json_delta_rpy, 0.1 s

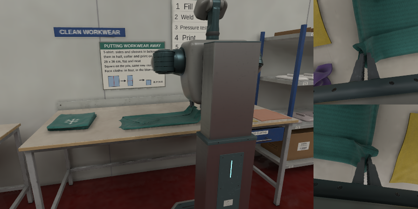R 415 -142 874, 0 0 -100, 0 -100 0, 8. L 627 -142 874, 0 0 -100, 1 100 0, 9. Base. Camera -854 471 1285, 95 -20 -24, -21 -98 -2

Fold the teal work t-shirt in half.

{"right": {"position": {"x": -0.4, "y": 5.1, "z": 12.3}, "rotation": {"roll": -1.0, "pitch": 0.0, "yaw": 0.0}, "grip": 0.05}, "left": {"position": {"x": 0.6, "y": 5.6, "z": 13.4}, "rotation": {"roll": -0.5, "pitch": 0.4, "yaw": 0.0}, "grip": 0.06}}
